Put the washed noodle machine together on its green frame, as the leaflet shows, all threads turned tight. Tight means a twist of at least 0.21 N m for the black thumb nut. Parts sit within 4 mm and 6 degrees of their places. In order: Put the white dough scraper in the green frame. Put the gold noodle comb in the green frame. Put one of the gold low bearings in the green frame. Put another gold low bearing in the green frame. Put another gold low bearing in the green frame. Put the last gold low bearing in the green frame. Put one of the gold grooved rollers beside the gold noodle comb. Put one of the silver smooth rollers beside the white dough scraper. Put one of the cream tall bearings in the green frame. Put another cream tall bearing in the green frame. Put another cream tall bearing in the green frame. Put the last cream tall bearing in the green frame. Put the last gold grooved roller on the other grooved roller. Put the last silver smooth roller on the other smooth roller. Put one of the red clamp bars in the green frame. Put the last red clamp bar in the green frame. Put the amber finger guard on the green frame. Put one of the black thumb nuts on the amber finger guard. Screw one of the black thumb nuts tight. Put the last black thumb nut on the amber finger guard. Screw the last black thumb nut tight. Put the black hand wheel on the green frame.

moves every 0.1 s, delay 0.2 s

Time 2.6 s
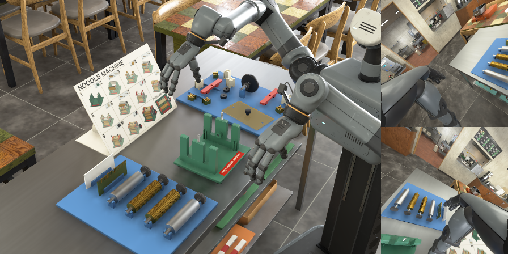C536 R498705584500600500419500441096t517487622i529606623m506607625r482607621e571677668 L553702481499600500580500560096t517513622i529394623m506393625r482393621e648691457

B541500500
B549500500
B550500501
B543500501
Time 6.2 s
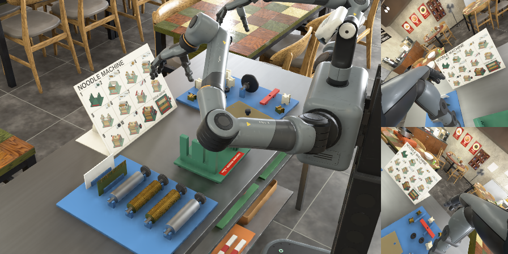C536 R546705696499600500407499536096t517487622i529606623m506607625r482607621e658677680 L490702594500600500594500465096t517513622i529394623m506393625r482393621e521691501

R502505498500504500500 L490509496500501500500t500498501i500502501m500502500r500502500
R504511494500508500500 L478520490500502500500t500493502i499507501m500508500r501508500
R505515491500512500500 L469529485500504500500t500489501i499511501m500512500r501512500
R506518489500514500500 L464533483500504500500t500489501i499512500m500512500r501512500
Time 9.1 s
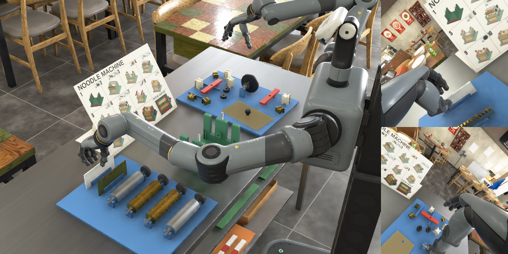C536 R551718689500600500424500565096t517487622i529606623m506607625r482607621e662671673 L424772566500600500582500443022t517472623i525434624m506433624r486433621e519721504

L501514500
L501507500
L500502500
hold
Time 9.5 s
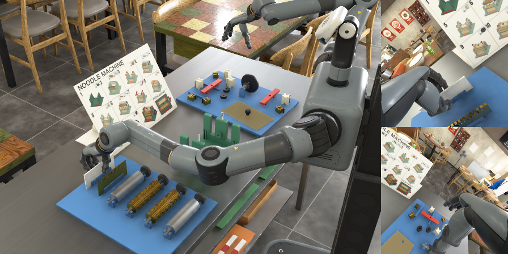C536 R551718689500600500424500565096t517487622i529606623m506607625r482607621e662671673 L425779567500600500582500443022t517472623i525434624m506433624r486433621e520724504

Lt500496500i500503500m500504500r500505500
L500500500
Li500503500m500504500r500505500
Lt500497500i500503500m500504500r500505500
Lt500497500i500503500m500504500r500505500
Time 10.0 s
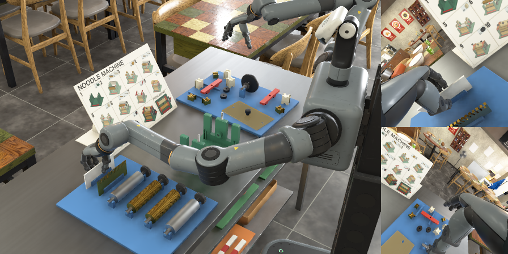C536 R551718689500600500424500565096t517487622i529606623m506607625r482607621e662671673 L424779567500600500582500443017t517470623i525436624m506436624r486437621e520724504

Lt500497500i500504500m500504500r500505500
Lt500497500i500504500m500504500r500506500
Lt500497500i500504500m500504500r500506500
Lt500497500i500504500m500504500
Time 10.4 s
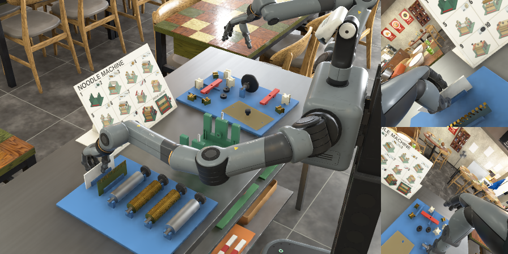C536 R551718689500600500424500565096t517487622i529606623m506607625r482607621e662671673 L424779567500600500582500443010t517466623i525439624m506441624r486442621e520724504

Lt500496500i500504500m500505500
Lt500501500i500504500m500505500r500501499
Li500504500m500503500
Lt500496499i500501499m500501499r500502499
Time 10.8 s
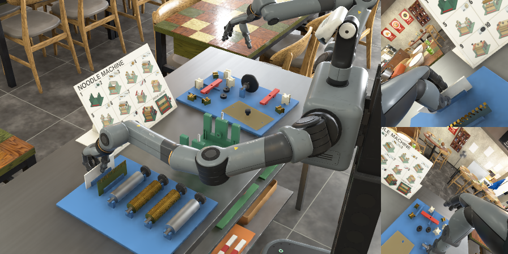C536 R551718689500600500424500565096t517487622i529606623m506607625r482607621e662671673 L424779567500600500582500443003t517464624i524444624m506446624r487447622e520724504

Lt501487497i500504498m500503498
Lt502480493i499507496m500505497r500503499
Lt503479492i499509496m500506497r500504498
L500495500m500507496
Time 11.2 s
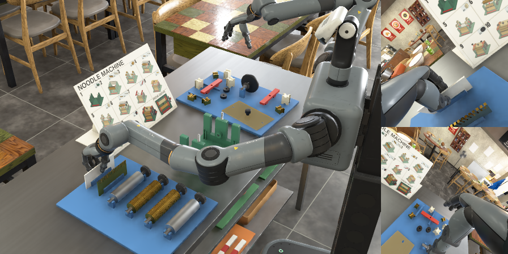C536 R551718689500600500424500565096t517487622i529606623m506607625r482607621e662671673 L424779567500600500582500443000t517463623i524447624m506447625r487447621e520724504

L500486500
L500476500m500507497
L501470500
L500462500
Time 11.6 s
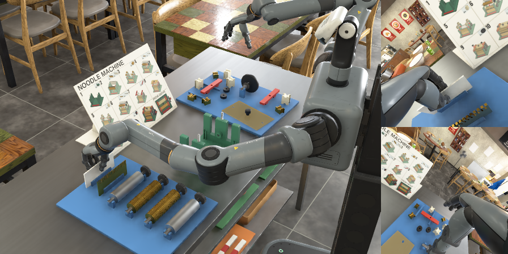C536 R551718689500600500424500565096t517487622i529606623m506607625r482607621e662671673 L424776567500600500582500443000t516461623i524447623m506447624r487447621e520723504

L500454500
L501449501
L503448502e499475500
L514455506500499500500e501479492
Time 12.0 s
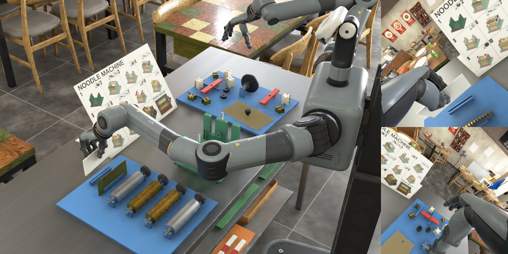C536 R551718689500600500424500565096t517487622i529606623m506607625r482607621e662671673 L424760567500600500582500443000t517461623i524446624m506448624r487449620e519717503

L530468513
L541479519500498499500
L545487521500497499500
L547492522
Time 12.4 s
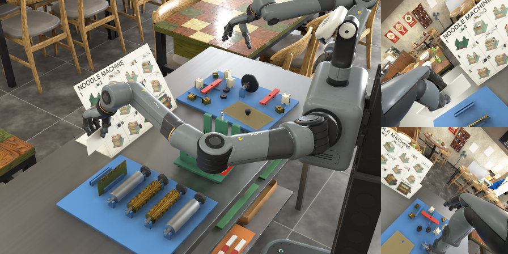C536 R551718689500600500424500565096t517487622i529606623m506607625r482607621e662671673 L431741570499600500583500444000t517461623i524446624m506448624r487449620e520709499

L548493523500498499500
L548492523500497499500
L548492522500497499500e502494496
L548492522500498499500e501492499
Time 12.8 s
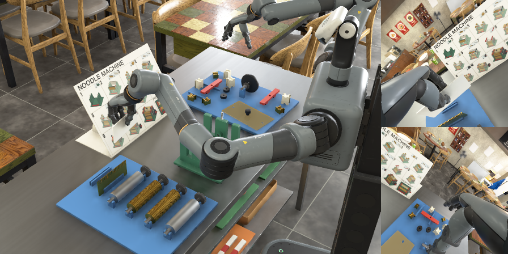C536 R551718689500600500424500565096t517487622i529606623m506607625r482607621e662671673 L451736579500600500585500447000t517461623i524446624m506448624r487449620e522707492

L547491523500498499500
L547491523500498499500
L548492523500498499500
L548492522500498500500
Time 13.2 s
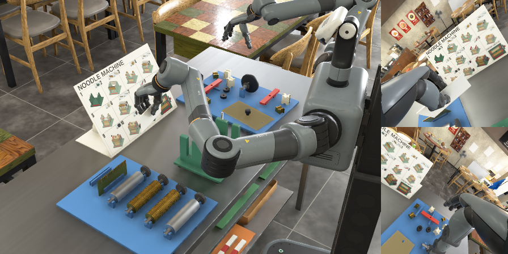C536 R551718689500600500424500565096t517487622i529606623m506607625r482607621e662671673 L472732589500600500587500450000t517461623i524446624m506448624r487449620e523705492

L547491522500497500500
L545498522
L542511520499498499500
L532523515
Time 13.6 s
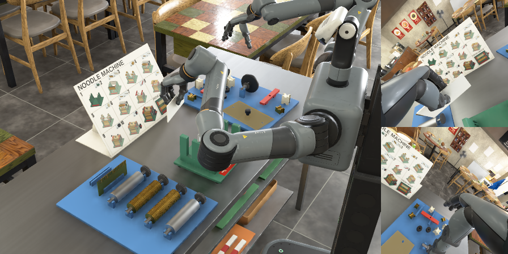C536 R551718689500600500424500565096t517487622i529606623m506607625r482607621e662671673 L494728599499600501589501454000t517461623i524446624m506448624r487449620e521703497

L517532507e498511506
L506534502e499512498
L501528500
L500519499t502481492i499510496r500501500
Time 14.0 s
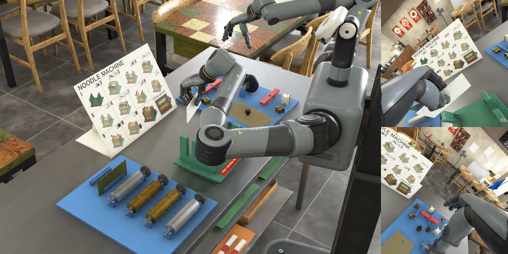C536 R551718690500600500424500565096t517487622i529606623m506607625r482607621e662671673 L507737605500600500590500456000t517461623i524446624m506448624r487449620e519706504

L500508500
hold
hold
hold
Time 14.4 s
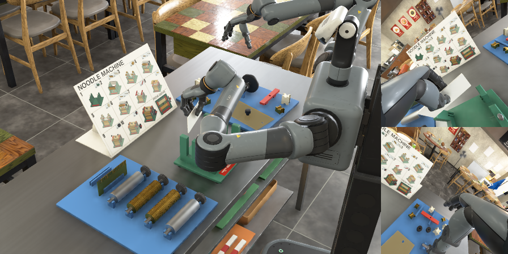C536 R551718689500600500424500565096t517487622i529606623m506607625r482607621e662670673 L508746605500600500590500455000t517461623i524446624m506448624r487449621e519710503

L501507501502500501500
L503515502502500502500
L503522501501500502500
L501525500501501501500
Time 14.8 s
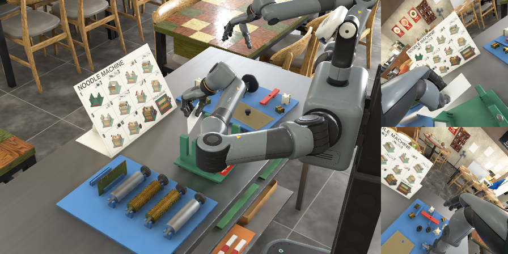C536 R551718689500600500424500565096t517487622i529606623m506607625r482607621e662670673 L508748606499600501590501455000t517461623i524446624m506448624r487449621e519711503

L500524500501504500500
L500521500500507500500
L500516499500511500500
L500511499500513500500e503499490
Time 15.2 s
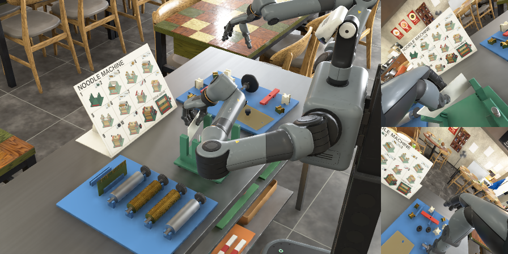C536 R551718689500600500424500565096t517487622i529606623m506607625r482607621e662670673 L508758606498600502588503452000t517461623i524446624m506448624r487449621e519716502

L501508500500511500500
L501505500501507500500
L500502500501504500500i499511496r500503499
hold
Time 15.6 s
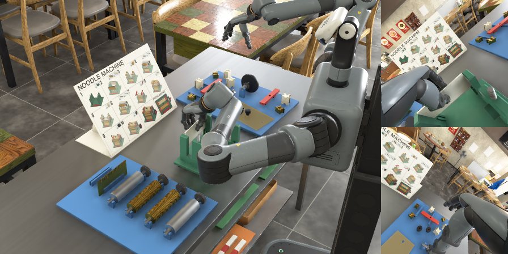C536 R551718689500600500424500565096t517487622i529606623m506607625r482607621e662671673 L508763606498600502578503438000t517461623i524446624m506448624r487449621e521717498

L500500500
hold
hold
L500501499
L500502499501500501500
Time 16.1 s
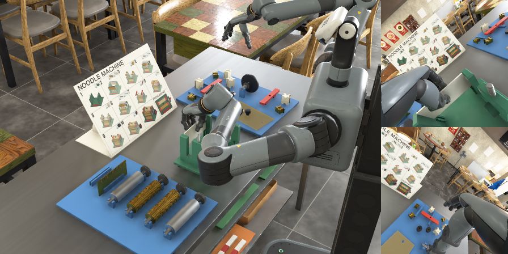C536 R551718689500600500424500565096t517487622i529606623m506607625r482607621e662671673 L508764606498600503577503436000t517461623i524446624m506448624r487449621e521718497

L500505499
L500508499501500501500
L500509500
L500510500
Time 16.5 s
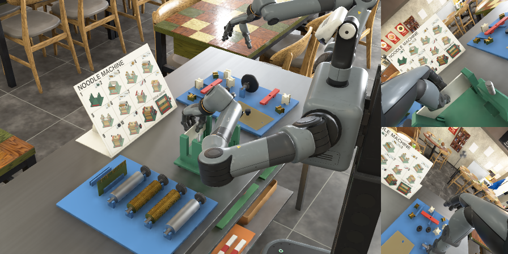C536 R551718689500600500424500565096t517487622i529606623m506607625r482607621e662671673 L508765606497600504577505436000t517461623i524446624m506448624r487450621e521719496

L500512500
L501514500
L501514500
L500512500
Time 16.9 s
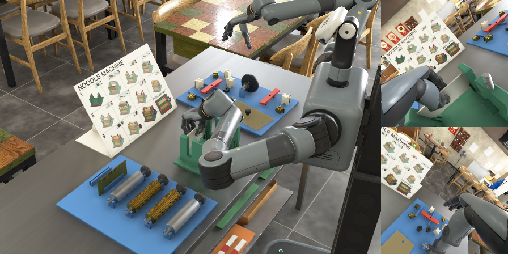C536 R551718689500600500424500565096t517487622i529606623m506607625r482607621e662671673 L508770606497600504577505436000t517461623i524446624m506448624r487449621e522721496

L500510500
L500508500
hold
hold
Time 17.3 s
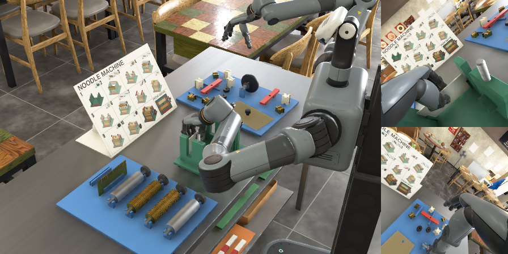C536 R551718689500600500424500565096t517487622i529606623m506607625r482607621e662671673 L508775606497600504577505436000t517461623i524446624m506448624r487449621e522724496

hold
L500500500t501491497i500506498m500503499r500501500
Lt500501500i500501500m500501500r500500501
Li500499500m500499500r500499500
Lt500501500i500498500m500498500r500498499
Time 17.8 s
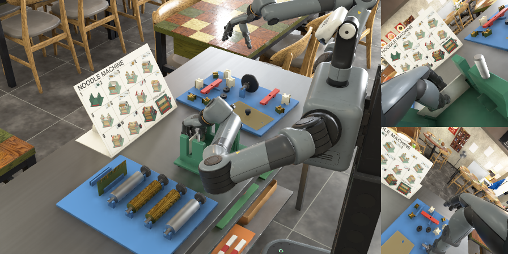C536 R551718689500600500424500565096t517487622i529606623m506607625r482607621e662671673 L508776606497600504577505436000t517462623i524446624m506448625r487449621e522725496

Lt500501500i500497500m500497500r500497499
Lt500502500i500497500m500497500r500496500
Lt500506500i501494500m500492500r499491500
Lt500505500r499491501
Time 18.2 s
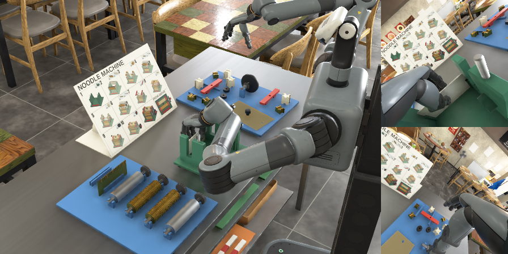C536 R551718689500600500424500565096t517487622i529606623m506607625r482607621e662671673 L508776606497600504577505436003t517464623i524443625m506445625r487447620e522725496

Lt500503500
hold
L500495500r500499500
L500485500
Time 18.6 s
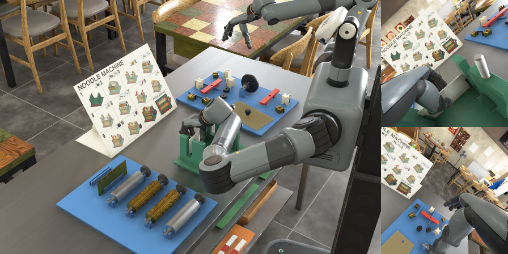C536 R551718689500600500424500565096t517487622i529606623m506607625r482607621e662671673 L508776606497600504577505436014t517469623i525438625m506438625r486438621e522725496

L500478500e498486498
L500476499e498483498
L500475499
L500475500
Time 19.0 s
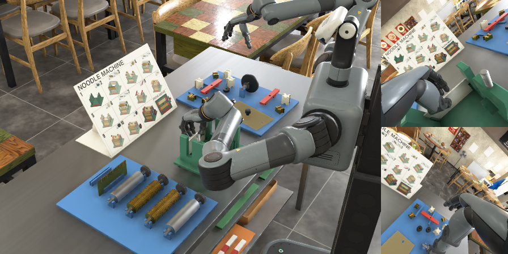C536 R551718689500600500424500565096t517487622i529606623m506607625r482607621e662671673 L508769606497600504577505436014t517469623i525438625m506438625r486437621e522722496

L499475500
L499475500
L500472500
L501466500
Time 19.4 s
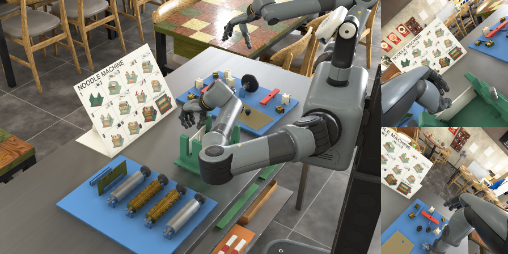C536 R551718689500600500424500565096t517487622i529606623m506607625r482607621e662671673 L508758606497600504577505436014t517469623i525438625m506438625r486437621e521716496

L500465500
L500472501e499484501
L499482500
L499492500
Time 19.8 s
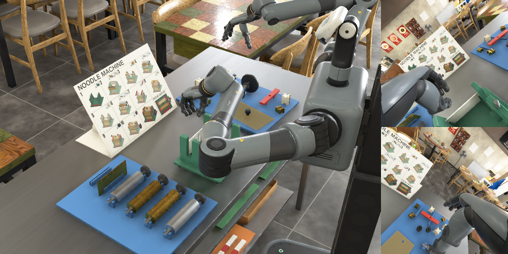C536 R551718689500600500424500565096t517487622i529606623m506607625r482607621e662671673 L508744606497600505577505436014t517469623i525438625m506438625r486437621e521710496

hold
hold
B500500504
B500500518
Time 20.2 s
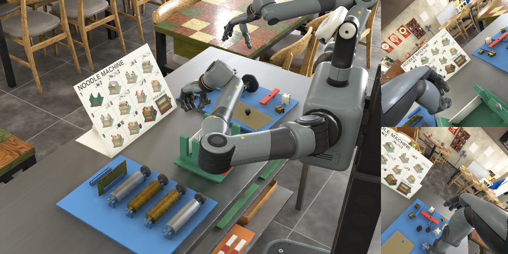C536 R551718689500600500424500565096t517487622i529606623m506607625r482607621e662671673 L508741606497600504577505436014t517469623i525438625m506438625r486437621e521707496

R499500499 B500500537
L499500498 B500500554
B500500561
R499499498 L500500497 B500500560
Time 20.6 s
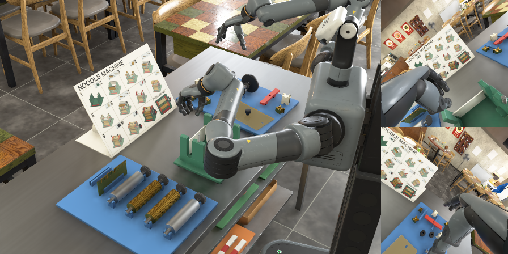C536 R542718684500600500420500559096t517487622i529606623m506607625r482607621e656671674 L506741597496600504581505442014t517469623i525438625m506438625r486437621e524707491

L501500499 B500500551
B500500536
L501500502 B500500517
R501500502
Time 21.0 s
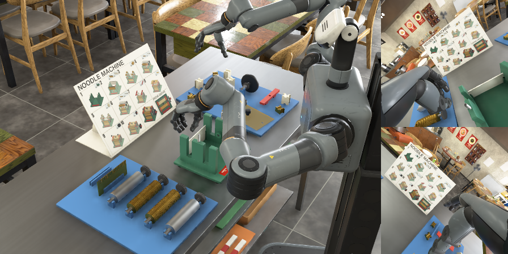C536 R523718666500600500411500545096t517487622i529606623m506607625r482607621e636671678 L501741574496600504590505456014t517469623i525438625m506438625r486437621e539707473

L500500503
R501500501
hold
hold
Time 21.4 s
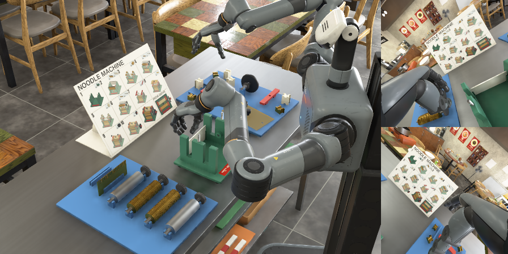C536 R521718665500600500410500543096t517487622i529606623m506607625r482607621e632671678 L501741573496600503591505458014t517469623i525438625m506438625r486437621e542707471

L498486499t500501500i500499500m500499500r500499500
L493474498t500504500i500496500m500496500r500496500
L477482495500502500500
L461497491499504499500
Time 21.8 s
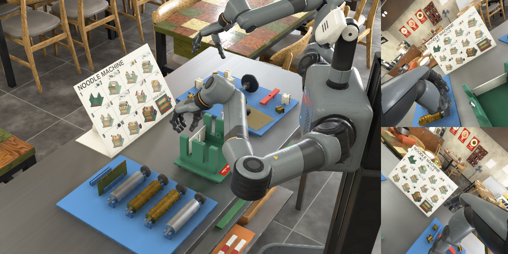C536 R522718665500600500410500543096t517487622i529606623m506607625r482607621e633671677 L501737573496600504591505458015t517469623i525437625m506437625r486437621e541706471

L453511488499504499500
L451519487500504499500t500501500i500499500
L451521487500503500500e496509506
L452521488499503500500e494506509
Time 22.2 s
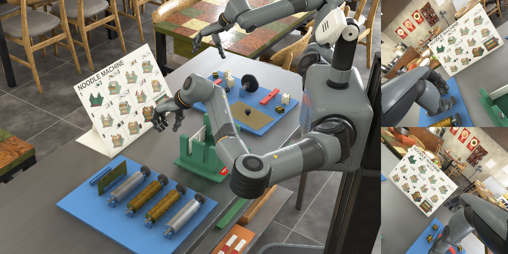C536 R522718665500600500410500543096t517487622i529606623m506607625r482607621e633671677 L484737569498600502588503453022t517472623i525434625m506434625r486433621e541706472

L452521488499504500500
L451521488500504500500
L451522488500504500500
L452523488499504500500
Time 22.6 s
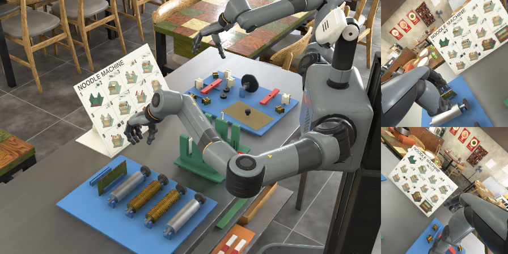C536 R522718665500600500410500543096t517487622i529606623m506607625r482607621e633670677 L462746564499600501585501448023t517473623i525433625m506434625r486433621e538709477

L455525489499503500500
L461528490500503501500
L474527494500502501500
L488523497
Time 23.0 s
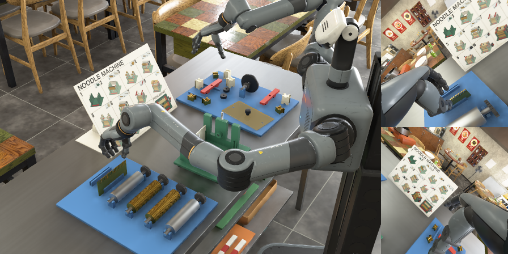C536 R522718665500600500410500543096t517487622i529606623m506607625r482607621e633670677 L442757559501600501582499443023t517473623i525433625m506434625r486433621e533714488

L496513499
L499504499
hold
hold
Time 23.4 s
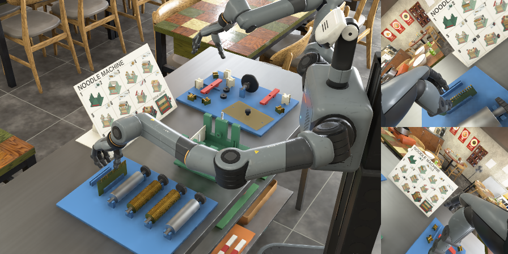C536 R522718665500600500410500543096t517487622i529606623m506607625r482607621e633671677 L437765557501600500582500442023t517473623i525433625m506434625r486433621e532718494

L500510501
L500520501e501505501
L500525501499500501500
L500523500
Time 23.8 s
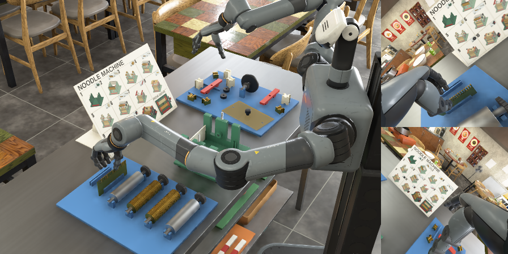C536 R522718665500600500410500543096t517487622i529606623m506607625r482607621e633671677 L437768558500600500582500442023t517473623i525433625m506434625r486433621e532719494

L500520500
L500515500
L501508500
hold
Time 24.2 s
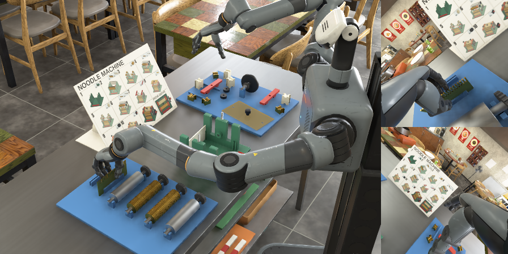C536 R522718665500600500410500543096t517487622i529606623m506607625r482607621e633671677 L436777558499600499582500442023t517473623i525433625m506434625r486433621e532722495

hold
Lt500498500i500502500m500503500r500503500
Lt500496500i500505500m500505500r500505500
Lt500496500m500505500r500505500
Lt500496500i500505500m500506500r500506500
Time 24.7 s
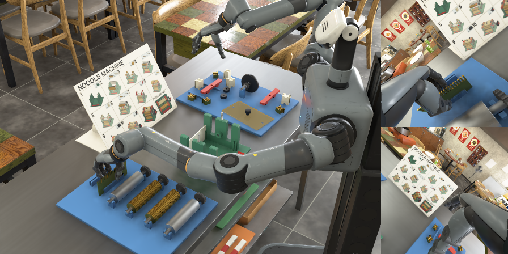C536 R522718665500600500410500543096t517487622i529606623m506607625r482607621e633671677 L437779558499600499582500442022t517473623i525434625m506434625r486434621e532723495

Lt500496500i500505500m500506500r500505500
Li500505500m500506500r500506500
Lt500496500i500505500m500506500r501506500
Lt500496500i500505500m500506500r501506500
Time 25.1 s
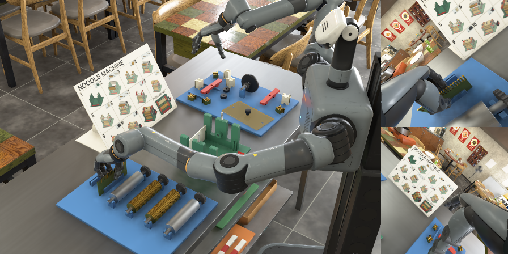C536 R522718665500600500410500543096t517487622i529606623m506607625r482607621e633671677 L437779558499600499582500442011t517468623i525440625m506441625r486441621e532723495

Lt500496500i499505500
Lt500496500i500505500m500500499r500501499
Lt500497499i500502499m500503498r500502499
Lt501489496i500505497m500505497r500503499
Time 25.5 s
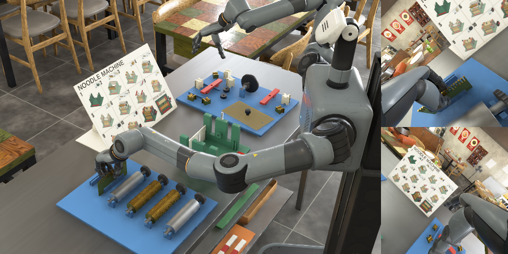C536 R522718665500600500410500543096t517487622i529606623m506607625r482607621e633671677 L437779558499600499582500442001t517464624i524446625m506447626r487447622e532723495

Lt502482493i499509495m500508497r500503499
L500500500t503481492i499510495r500504498
L500499500i499510496m500508497
L500493500
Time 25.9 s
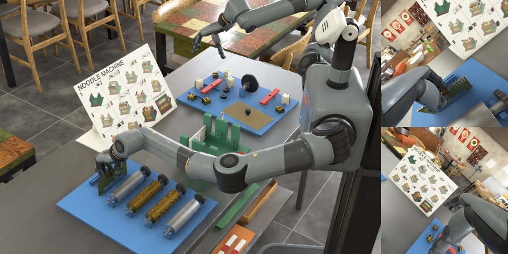C536 R522718665500600500410500543096t517487622i529606623m506607625r482607621e633671677 L437779558499600499582500442000t517462623i524448624m506447625r487447621e532723495

L500485500r500503499
L500480500t503481493
L501477500500499500500
L501472500
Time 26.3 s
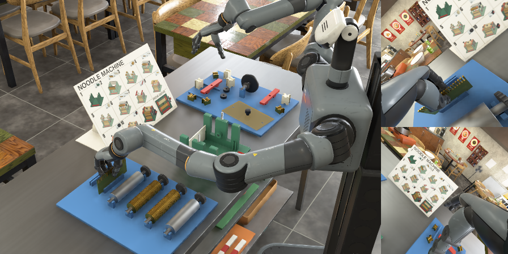C536 R521718665500600500410500543096t517487622i529606623m506607625r482607621e633671677 L436775558499600499582500442000t517462623i524448624m506448625r487448621e532722495

L500470500
L500475500
L500482500
L500490500
